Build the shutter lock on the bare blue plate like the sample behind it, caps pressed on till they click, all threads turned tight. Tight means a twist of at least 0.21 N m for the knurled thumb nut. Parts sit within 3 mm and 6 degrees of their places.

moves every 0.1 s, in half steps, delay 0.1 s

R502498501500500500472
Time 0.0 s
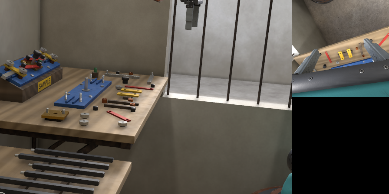C515 R543549679500600500473500404110

R490504491
R469512477
R439526458500498500500
R414538443
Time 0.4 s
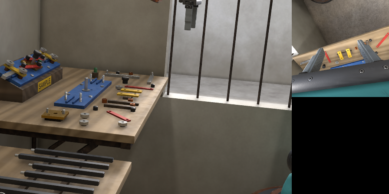C515 R540551677500600500473500404082

R396546432500496500500
R390550426500494500500
R388550424
R388550424499494502500
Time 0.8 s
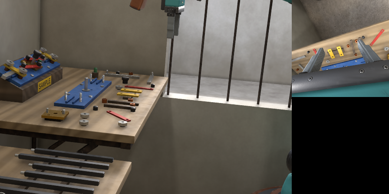C515 R522559665501600501476501403082

R388550424499494502500
R386550423499494502500
R386550425498494501500
R386550425498494501500
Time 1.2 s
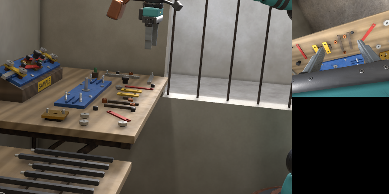C515 R504567653500600501479501402082

R388550425498494501500
R388550425500494500500
R388550425500494500500
R388550425500494500500
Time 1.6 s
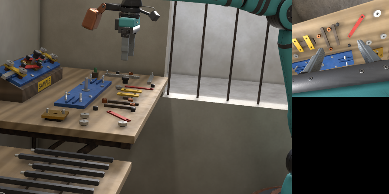C515 R485575641500600500482501402082

R388550425499494502500
R388550425499494502500
R388550425499494502500
R388550425499494502500
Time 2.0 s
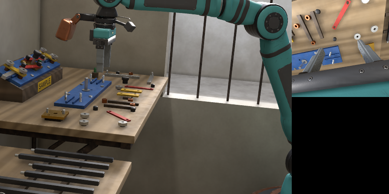C515 R467584629500600501486501401082

R388550425498494499500
R388550425498494499500
R393556429498494499500
R402568434499494502500
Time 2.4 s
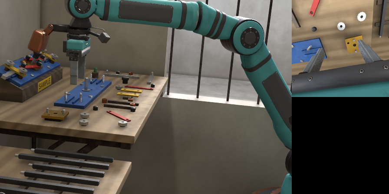C515 R449592616501600500489500401082

R425572450
R453570468
R479552486
R495530496
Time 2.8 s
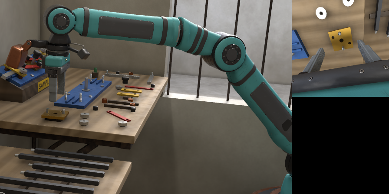C515 R439604610500600500491500400082

hold
hold
hold
hold
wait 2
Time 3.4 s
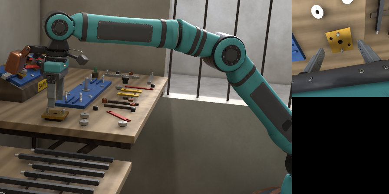C515 R438606610500600500491500400082

R504494501
R503492503
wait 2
R504496501
R504496501
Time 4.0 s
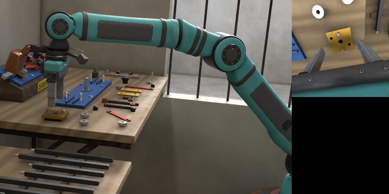C515 R439605610500600500491500400082

hold
R504498501
R502512501
R502530501
R502544501
R504548501
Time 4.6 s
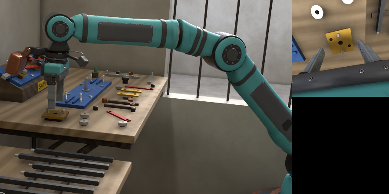C515 R439609610500600500491500400082

R502540501
R504530501
R502518501500500500500
hold
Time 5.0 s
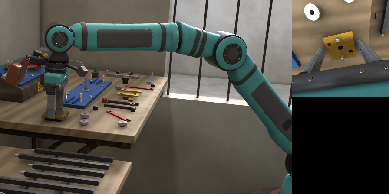C515 R439615610500600500491500400082

hold
R502498501500500500460
R502498501500500500460
R502498501500500500460
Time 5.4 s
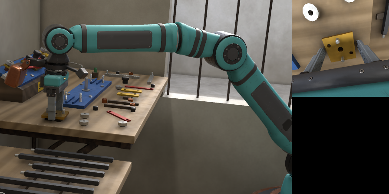C515 R439616609500600500491500400065

R502496501500500500490
R502494501500500500490
R502480501500500500490
R503458503
R505426512
R508404525
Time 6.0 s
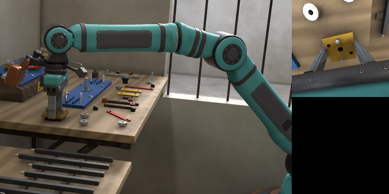C515 R439613609500600500491500400066

R512398555500502500500
R517410588
R521436618500504500500
R525462635
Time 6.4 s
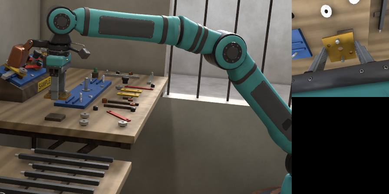C515 R440599618500600500490500400066

R527480644500504500500
R526492646500504500500
R528494647
R528494647500504500500
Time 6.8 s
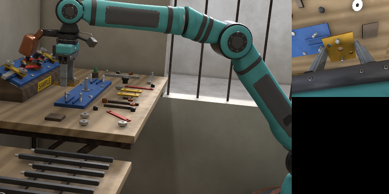C515 R444596641500600500488500401066

R528494647
R526494646500504500500
R526494646
R528494647502504501500
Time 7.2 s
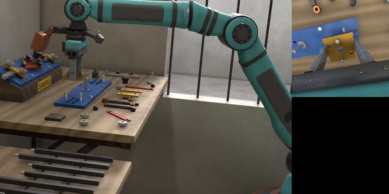C515 R448596664500600500486500401066

R527494644
R526496638502504501500
R520510609
R515524575
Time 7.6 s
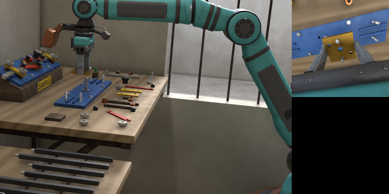C515 R451596686500600500484500401066

R510522540
hold
hold
hold
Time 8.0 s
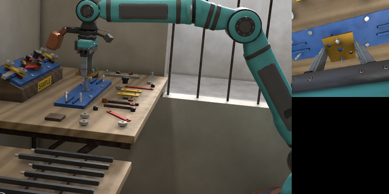C515 R453600693500600500484500401066

R502496501
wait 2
R502500501
R502506501
R502512501
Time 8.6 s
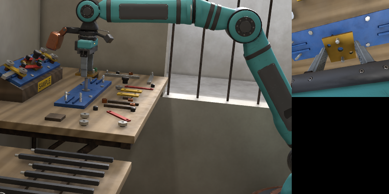C515 R452600693500600500484501401066

R502518501
R502526501
R502534501
R501540502
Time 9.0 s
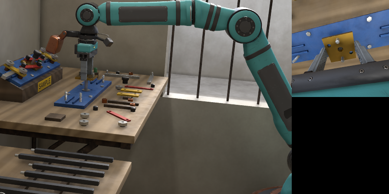C515 R452605693500600500484501401066

R502544501
R501544502
R502538501
R504526501
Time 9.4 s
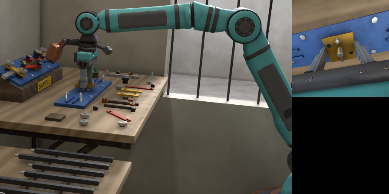C515 R452613693501600500484501401066

hold
hold
R502498501
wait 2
R501500502500500500510
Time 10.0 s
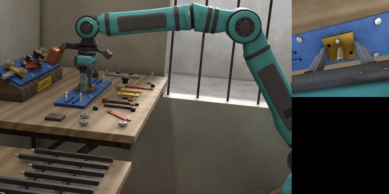C515 R452614693500600500484500401066

R501500502500500500507
hold
hold
R504480501
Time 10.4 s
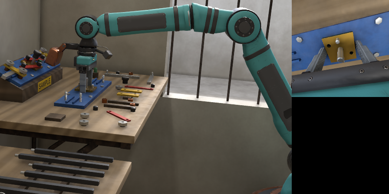C515 R452615693500600500484501401073

R504452501
R503424511
R502404530
R504410561
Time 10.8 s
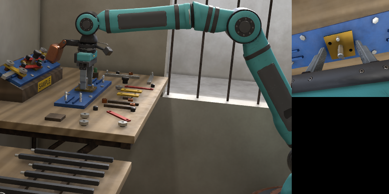C515 R452608694500600500484501401073

R504430597
R506456622
R505478638
R506490643500500500460
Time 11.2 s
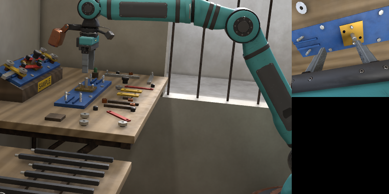C515 R453597709500600500484500401073

R506496643500500500460
R506498643500500500466
R506498643
R506496645
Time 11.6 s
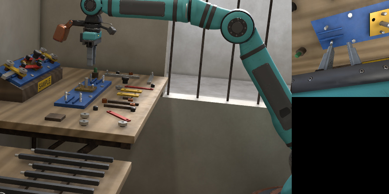C515 R453597731500600500484500401028

R506498645
R505502640
R505510634
R505520611
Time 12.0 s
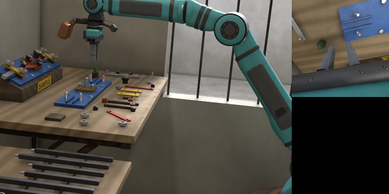C515 R454597754500600500484500401028

R504536576
R503536540
R502526515
hold
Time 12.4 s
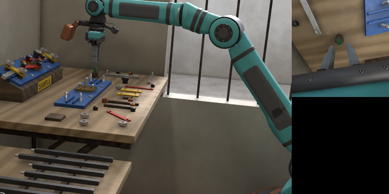C515 R454602767500600500484500401028

hold
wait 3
R501498496
hold
hold
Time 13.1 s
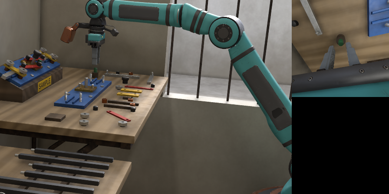C515 R454603767500600500484500401028

hold
hold
R503510497
R504522495
R504532495
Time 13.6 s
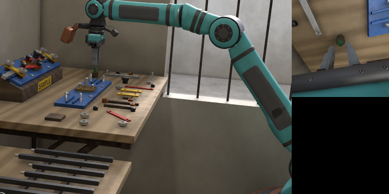C515 R454605766500600500484500401028

R503532497
R502526499
R502518499
R502512499
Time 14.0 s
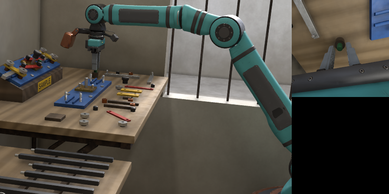C515 R454610766501600500484500401028

R502506499499500502472
hold
hold
hold
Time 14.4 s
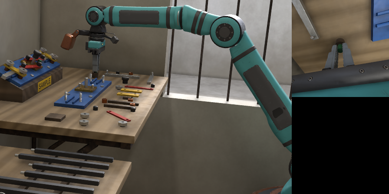C515 R454611766500600500484500401012

R501494498
R501474498
R501450498
R502422499
R502410492500496500500
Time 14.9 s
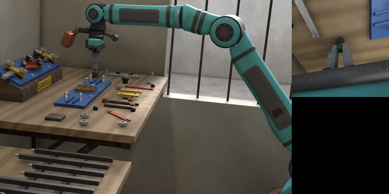C515 R454605766500600500484500401012

R504416462500484500500
R504434424500468500500
R505460385500448500500
R507478363500432500500
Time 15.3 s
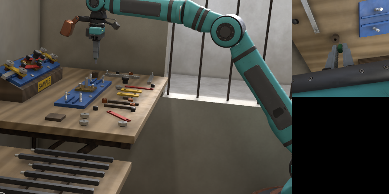C515 R454594757500600500498500400012

R507490353500424500500
R508496351500420500500
R508496351500418500500
R508498351500418500500
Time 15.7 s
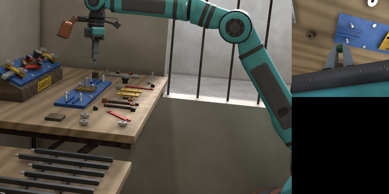C515 R455593734500600501540501408012

R508498351498418499500
R507500353498420499500
R508512359498422499500
R506528373498430499500
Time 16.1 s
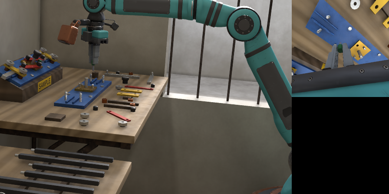C515 R456593711500600500576500435012

R505546406498450499500
R505552445498472499500
R504540476
R504522495499496502500
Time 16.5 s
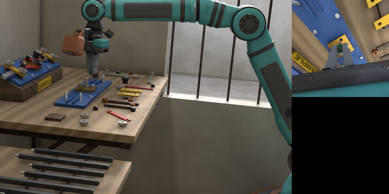C515 R457601698501600500589499454012

R502504499
hold
R502496501500500500500
hold
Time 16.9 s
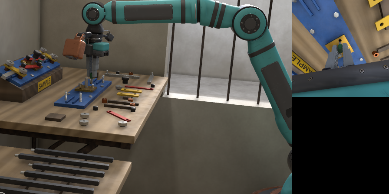C515 R457602698500600500589500454012

hold
R503502503
R505506504
R505512504
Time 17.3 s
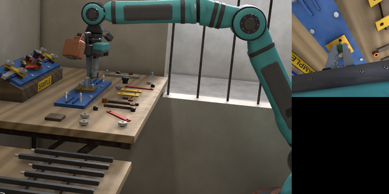C515 R457603698500600500589500454012

R503516503
R501522502
R502526501
R502530501
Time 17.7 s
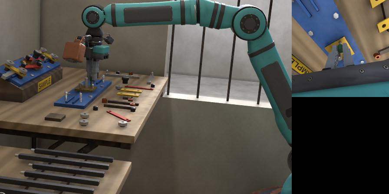C515 R457606698500600500589500454012

R502528501
R502520501
hold
hold
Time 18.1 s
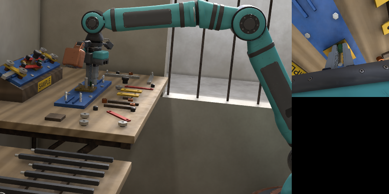C515 R457611698500600500589500454012

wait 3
R503498503
hold
hold
R503498503500500500510
R501498502500500500509
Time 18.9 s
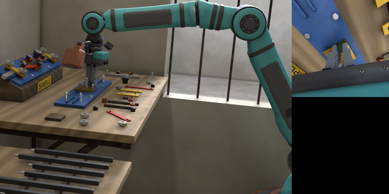C515 R457611699500600500589500454012

hold
hold
R502486501
R504468501
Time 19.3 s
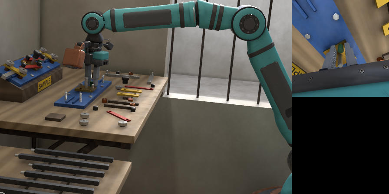C515 R457611699500600500589500454021

R506452514500508500500
R514446539500522500500
R522456572500544500500
R528474603500566500500
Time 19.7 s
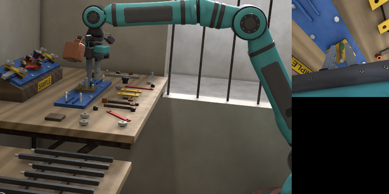C515 R458604703500600500584500446021

R533486621500582500509
R535496630500590500500
R538496633500594500500
R539498631500594500500
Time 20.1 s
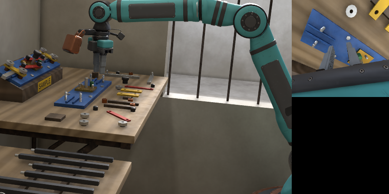C515 R463602723500600499551499414030

R539496631502594501500
R537498630502592501500
R536496632502578501500
R536498632502554501500
